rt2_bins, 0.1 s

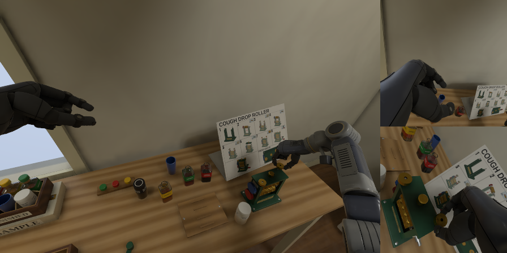R 586 -350 187, 0 0 -100, 49 87 0, 10, tips 15 30 124, 16 66 125, 7 45 63, -10 43 56, -22 42 51. L 378 204 572, 41 -71 -57, -87 -50 0, 19, tips 15 -23 124, 15 -70 126, 6 -44 74, -10 -40 66, -21 -39 59. Base. Camera 120 3 754, 78 3 -63, 4 -100 0

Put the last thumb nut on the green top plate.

0 128 128 128 128 128 128 255 128 128 128 128 128 128 128 128 128 128 128 128 128 128 128 128 128 128 128 128 128 206 128 128 128 128 128 128 128 128 128 128 128 128 128 128 128 128 128 128
